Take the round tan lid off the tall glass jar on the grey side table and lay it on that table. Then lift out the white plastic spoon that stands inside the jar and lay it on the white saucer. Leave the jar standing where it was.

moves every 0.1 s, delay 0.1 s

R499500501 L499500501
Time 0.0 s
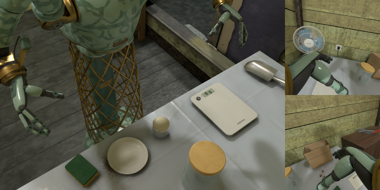C550 R449626339581558492483509402080t513490603i518589604m503590605e446558374 L569630417464559428410499544080t513510603i518411604m503411605e546559444

L500500500
L501501498500501498500
L502502493499502495500
L504502487498502493500
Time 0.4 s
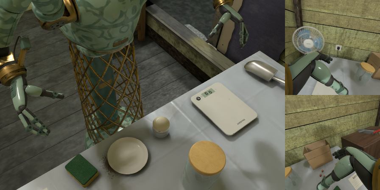C550 R449626339581558492483509402080t513490603i518589604m503590605e446558374 L569630416464560428411501545080t513510603i518411604m503411605e546559443

L506503481497503490500e504505496
L507503475497503487500e505506496
L507503470496502486500e505507494
L507503465495502485500e506510493
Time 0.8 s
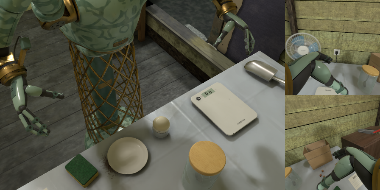C550 R449625339581558492483509402080t513490603i518589604m503590605e446558374 L572632406471562427414517549080t513510603i518411604m503411605e548561442

L505502460494501484500e507511492
L503499457493498484500e507511492
L501497455493496486500e506512492
L499496454493494488500e506513491
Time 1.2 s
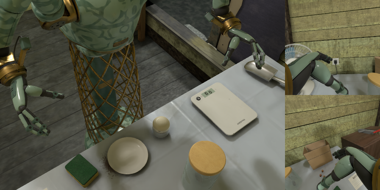C550 R449626339581558492483509402080t513490603i518589604m503590605e446558374 L575632387486560422421541546080t513510603i518411604m503411605e550565439

L497494455494491491500e506514491
L494493458496489495500e506513493
L491493461497489499500e505513493
L489493465499489502500e505513493
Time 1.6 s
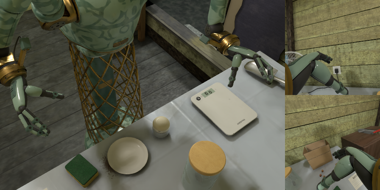C550 R449626339581558492483509402080t513490603i518589604m503590605e446558374 L574630367503555417421552532080t513510603i518411604m503411605e553570435

L486493469501490506500e505512494
L483493474503492510500e505511496
L481493478504494513500e504511496
L479492481504496515500e504510497
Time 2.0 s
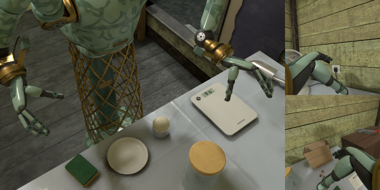C550 R448626339581558492483509402080t513490603i518589604m503590605e446558374 L568627353509559420412542521080t513510603i518411604m503411605e555575433

L478491484504499516500e504510497
L477490487504501516500e503509497
L478489489504503515500e503508498
L480489492503504513500e502507498
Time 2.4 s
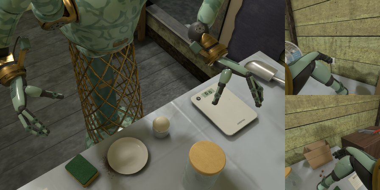C550 R448626339581558492483509402080t513490603i518589604m503590605e446558374 L557623346495565424404518522080t513510603i518411604m503411605e556579432

L483490494501504511500e502507498
L486491496500503509500e501505498
L490492498500503507500e501503499
L494496500500502504500e501503499
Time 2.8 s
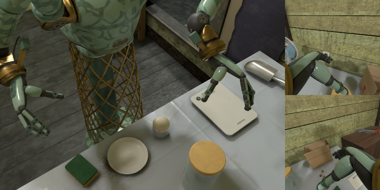C550 R448626339581558492483509402080t513490603i518589604m503590605e446558374 L550619343481565426404502527080t513510603i518411604m503411605e557581432

hold
L500500502
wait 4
L500499503
L500499504
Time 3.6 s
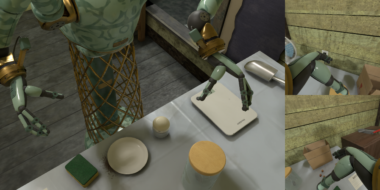C550 R448626339581558492483509402080t513490603i518589604m503590605e446558374 L549618343479564426404500528080t513510603i518411604m503411605e557581432

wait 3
Lt500501500i500499500
Lt500505498i500494497m500497498
Lt498512493i500486492m500490494
Lt499516489i500481487m500486491
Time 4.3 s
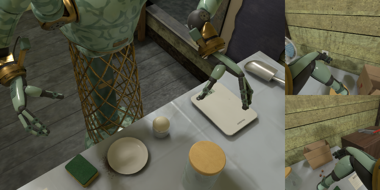C550 R448626339581558492483509402080t513490603i518589604m503590605e446558374 L549618343479564426404500528080t513513602i518410604m503409604e557581432

Lt500516488m500485490
Lt500510491i500490491
Li500495495m500492494
Lt501502498m500495496
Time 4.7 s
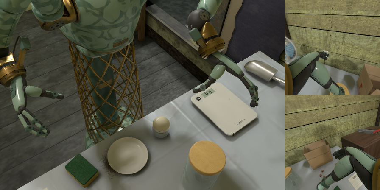C550 R448626339581558492483509402080t513490603i518589604m503590605e446558374 L549618343479564426404500528080t512530590i518392592m503393594e557581432

hold
R500501502 L500501502
R500505502e502507500 L500506502e500507498
R500511502e503513501 L500512502e499514499
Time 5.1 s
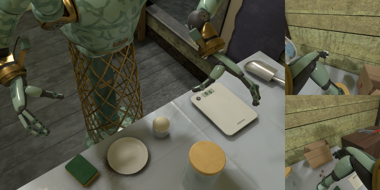C550 R448626339581558492483509402080t513490603i518589604m503590605e446558373 L549618343479564426404500528080t513531589i518390590m503389591e557581432

R500517501e502519501 L500518501e499520499
R500523501e501523498 L501522501e500523498
R500527502e499526494 L500527502e500526498
R500524502e500524496 L500525502e500524498
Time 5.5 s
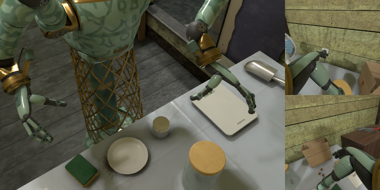C550 R448635339581558492483509402080t513490603i518589604m503590605e446565373 L549627343479564426404500528080t513531589i518390590m503389591e557589432

R500520502e501521500 L500521502e500522499
R500519502e502520501 L500519502e500521499
R500520502e502521500 L500519502e499521499
R500520501e502521500 L500520502e499521499
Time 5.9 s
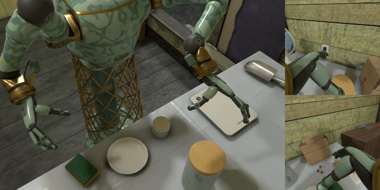C550 R448645339581558492483509402080t513490603i518589604m503590605e445575372 L549637343479564426404500528080t513531589i518390590m503389591e558598432

R500521501e502522499 L500521501e500522498
R500520501e502521500 L500520501e500522499
R500519502e502521501 L500519502e500522499
R500520502e502521500 L500521502e500522499
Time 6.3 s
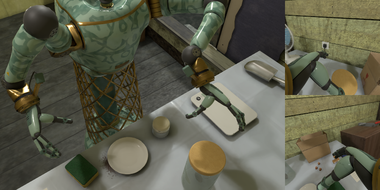C550 R448654339581558492483509402080t513490603i518589604m503590605e445584372 L549646343479564426404500528080t513531589i518390590m503389591e557607432

R500520502e502521499 L500520502e500522499
R500517501e503520501 L500518502e499520499
R500512501e505516505 L500513502e499517500
R500506502e504509504 L500506501
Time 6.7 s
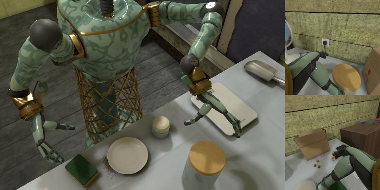C550 R448662339581558492483509402080t513490603i518589604m503590605e445593373 L549655343479564427404500528080t513531589i518390590m503389591e558616432

hold
hold
hold
hold
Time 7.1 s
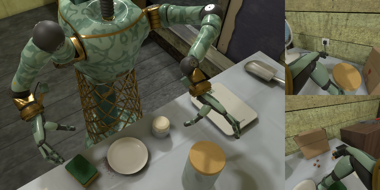C550 R448663340581558492483509402080t513490603i518589604m503590605e446595374 L549655343479564426404500528080t513531589i518390590m503389591e557619432

L500503499t500496504i500505504m500505504
L499505495
L498508488t500496504i500505504m500505504
R500500501 L498511483t500499500i500501500m500500499
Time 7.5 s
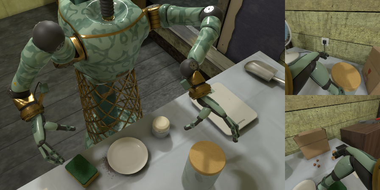C550 R448663339581558492483509402080t513490603i518589604m503590605e446595374 L548657341479564426404500528080t513528592i518394593m503393594e557619431

L497514482t500497502i500503501m500501500
L497514483t500499501i500499500m500499500
L498512487t500501500i500502502m500501502
L498509492t500498501i500504503m500503502
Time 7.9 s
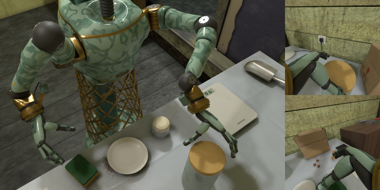C550 R448663339581558492483509402080t513490603i518589604m503590605e446595374 L547663333479564427404500528080t513525594i518395594m503394594e552624424

L498506496t500501499i500501500m500501500
L499504498t500499500i500499499m500501500
hold
hold
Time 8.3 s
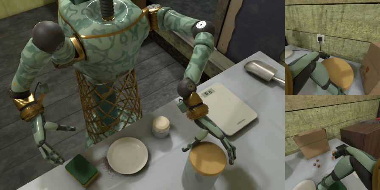C550 R448663339581558492483509402080t513490603i518589604m503590605e446595374 L547665330479564427404500528080t513526593i518397595m503395595e550626421

Lt500502498i500501501m500502502
Lt500500501m500500501
Lt500497502i500503501m500501500
Li500502501
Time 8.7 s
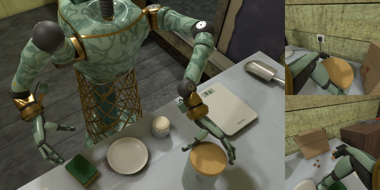C550 R448663339581558492483509402080t513490603i518589604m503590605e446595374 L547665330479564426404500528080t513527593i518397595m503396596e550626421

Lt500496502i500502501m500501500
hold
hold
L500500501
hold
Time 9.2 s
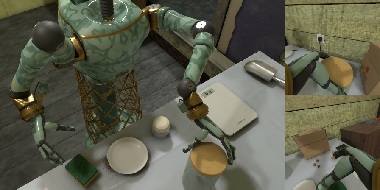C550 R448663339581558492483509402080t513490603i518589604m503590605e446595374 L547665330479564426404500528080t513523595i518400597m503397596e550626421

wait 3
L500499502
hold
hold
L500499502
hold
Lt500499501
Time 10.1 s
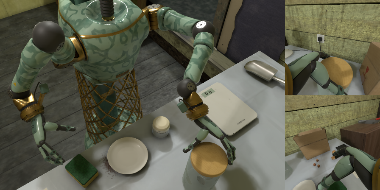C550 R448663339581558492483509402080t513490603i518589604m503590605e446595374 L547665330479564426404500528080t513523595i518400597m503397596e550626421

L500499501t500498502i500501501m500501501
Lt500497502i500502501
L500499502t499500501i500502502m500503503
Lt499499501i500502502m500504503
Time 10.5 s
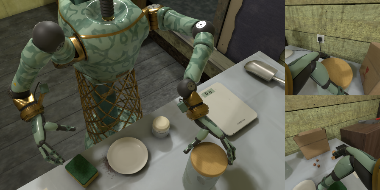C550 R448663339581558492483509402080t513490603i518589604m503590605e446595374 L547665330479564426404500528080t513520597i518401597m503398597e550626421

Lt500498501i500502502m500504503
Lt500497502i500504503m500505503
Lt500497502i500504503m500504503
hold
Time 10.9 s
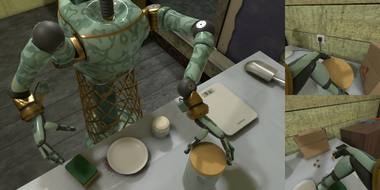C550 R448663339581558492483509402080t513490603i518589604m503590605e446595374 L547665330479564426404500528080t513518599i518403600m503403601e550626421

Li500501500
Lt501500500i500505502
Lt501496501i500507502m500502500
Lt501493502i500508503m500503500
Lt500492502
Lt500492503i499508503m500504501
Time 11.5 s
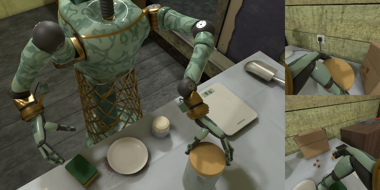C550 R449663339581558492483509402080t513490603i518589604m503590605e446595374 L547665330479564426404500528080t513516600i518407601m503406602e550626421

hold
Lt500494502
L500499502
hold
L500497501
L500495502
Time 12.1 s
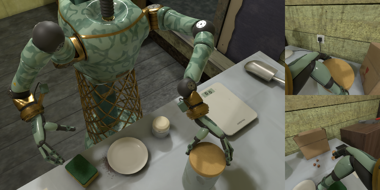C550 R448663339581558492483509402080t513490603i518589604m503590605e446595374 L547664330479564427404500528080t513514601i518406601m503406602e550625421

L500493502
L500491502
L500489502
L500488502
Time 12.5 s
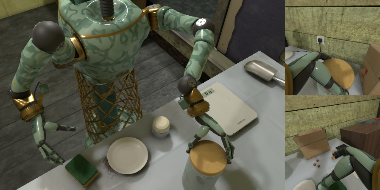C550 R448663339581558492483509402080t513490603i518589604m503590605e446595374 L547661330479564426404500528080t513514601i518406601m503406603e550624421

L500489502
L500493502
hold
hold
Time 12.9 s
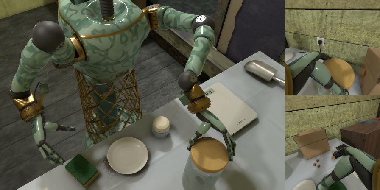C550 R448663339581558492483509402080t513490603i518589604m503590605e446595374 L547657330479564426404500528080t513514601i518406601m503406603e550622422

hold
L504500505t499496501m501504501
L509500510
L516499518
L522499524
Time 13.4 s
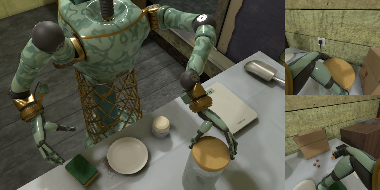C550 R448663339581558492483509402080t513490603i518589604m503590605e446595374 L548657332479564426404500528080t513513601i518406602m503407603e551621424

L528500530
L531502533
L528510531e519508528
L524519526e516514523
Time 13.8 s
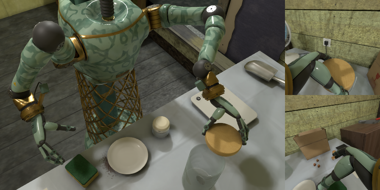C550 R449663339581558492484509402080t513490603i518589604m503590605e446595374 L560657344479564426404500528080t513513601i518406602m503407603e560620436

L519531520e513520516
L514540515e510526509
L510547511
L506550508
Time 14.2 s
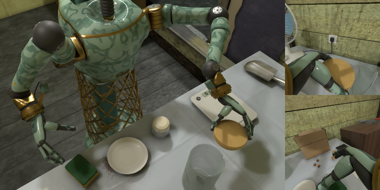C550 R449663339581558492483509402080t513490603i518589604m503590605e446595374 L569670352478564426404500528080t513513601i518406602m503407603e567629444

L503549505
L501547503
L500541502
L500533502
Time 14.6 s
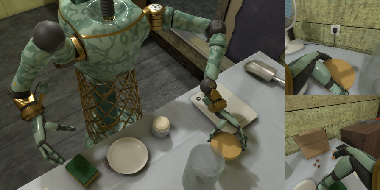C550 R449663339581558492483509402080t513490603i518589604m503590605e446595374 L571692354478564426404500528080t513513601i518406602m503407603e567642443

L499522502
L499513501
L499507501
L500504501t499498500i499507502m501503501
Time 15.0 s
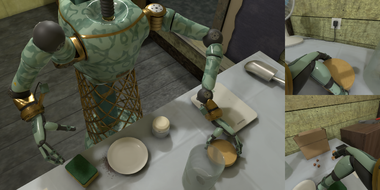C550 R449663339581558492483509402080t513490603i518589604m503590605e446595374 L571703355479564426404500528080t513513601i518406602m503407603e566649441

Lt500499500i499502501m500501500
Lt500501500i499499500m500499500
Lt500502499i499498498m499498498
Lt499503499i499497498m500496498
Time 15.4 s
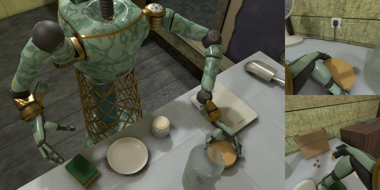C550 R448663339581558492483509402080t513490603i518589604m503590605e446595374 L571704355479564426404501528080t513514601i519405601m504406603e565650441

Lt501504498i499496497m500495497
Lt499508495i500492494m500492495
Lt500508495i500494496
Lt498505496i500497497m500495497
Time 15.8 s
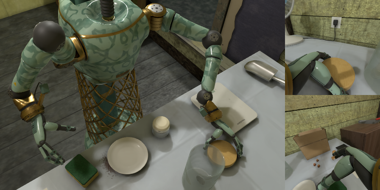C550 R449663339581558492483509402080t513490603i518589604m503590605e446595374 L571704355479564426404500528080t513519599i518400598m504401599e565650441

Lt501502498
hold
L500496503t501500500
L501492505
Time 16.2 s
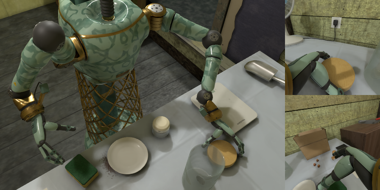C550 R449663339581558492483509402080t513490603i518589604m503590605e446595374 L571704355479564426404500528080t513525595i518397595m504396597e565650441

L501484507
L502475509
L502465509e506478512
Re502500500 L502457509e505475515
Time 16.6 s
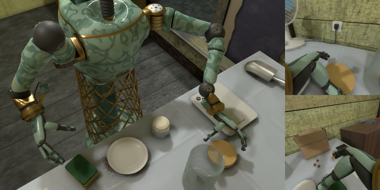C550 R449663339581558492483509402080t513490603i518589604m503590605e446595374 L572695358479564426404500528080t513524595i518397595m504396597e567645444

L502450508e503471514
L501448507e501471514
L500452506
L501459505
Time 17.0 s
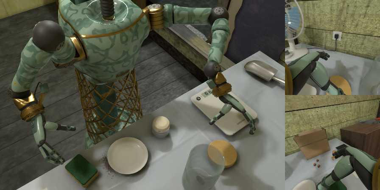C550 R449663340581558492483509402080t513490603i518589604m503590605e446595374 L573673361479564426404500528080t513524595i518397595m504396597e569632451

L501471503
L500482502
L500492502
hold
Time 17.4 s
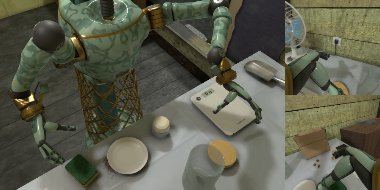C550 R449663339581558492483509402080t513490603i518589604m503590605e446595374 L573662362479564426404500528080t513524595i518397595m504396597e568625455

L499500501
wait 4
L499500500
hold
hold
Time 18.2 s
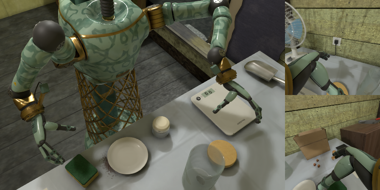C550 R449663339581558492483509402080t513490603i518589604m503590605e446595374 L573662362479564426404500528080t513524595i518397595m504396597e568625455

hold
Li499500501m500501500
Lt500497503i498503504m500513503
Lt502493505i497509506m500547496
Lt501489507i496513508m501560479
Lt502489506i497511506m502550467
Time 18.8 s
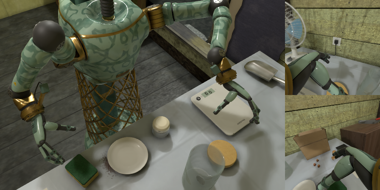C550 R449663339581558492483509402080t513490603i518589604m503590605e446595374 L573662362479564426404500528080t513521598i516402599m503426598e568625455

Lt501492504
Lt499495502
Lm500502494
Lm500501495
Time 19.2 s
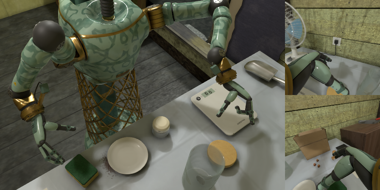C550 R449663339581558492483509402080t513490603i518589604m503590605e446595374 L573662362479564426404500528061t514511603i513412604m505462567e568625455

L498500500t499492501i499508501m500501496
L496500498t499488501i499512501
L493500496501498500500t500488501i500512501
L489500492502497501500t500488500i500507499
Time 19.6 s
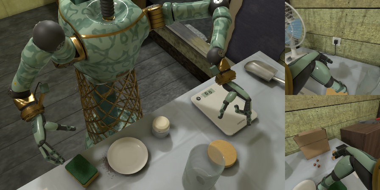C550 R449663340581558492483509402080t513490603i518589604m503590605e446595374 L572662361479564426404500528047t513502605i512422607m505463563e568624454

L485499489502496501500t500488500i500507499
L483499487502495501500t500488500i500509500
L482500486502495500500t500488500i500511500
L482500485502495500500t500490500i500512500
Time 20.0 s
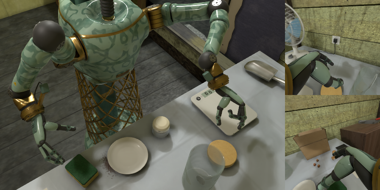C550 R449663339581558492483509402080t513490603i518589604m503590605e446595374 L566662355483567427402498521028t513489605i513432606m505463563e565622446

L482499485502495501500t500492500i500512500
L482499486502495501500t500491500i500511500
L482500486502495501500t500491500i500506500
L482500486502495501500t500496500i500505500
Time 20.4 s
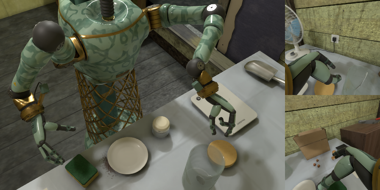C550 R448663339581558492483509402080t513490603i518589604m503590605e446595374 L558662348488569429401497513011t513478605i513445606m505464562e559620435

L482499486502495501500t500496500
L482500486502495500500t500497499i501506499
L483500486502495500500t500498500i500501500
L483500486501495501500i500499500
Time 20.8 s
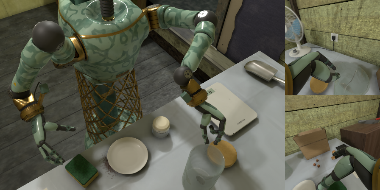C550 R448663339581558492483509402080t513490603i518589604m503590605e446595374 L550662341493572431400496505003t513473604i513450605m505464562e551619425

L483499487501495501500
L485499489502495501500
L488500492
L493500496500498500500
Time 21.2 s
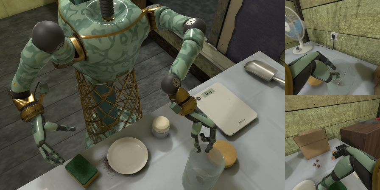C550 R448663339581558492483509402080t513490603i518589604m503590605e446595374 L544662336497573432400494498004t513473605i513449606m505464562e542621416

L497500499
hold
hold
L500499502
hold
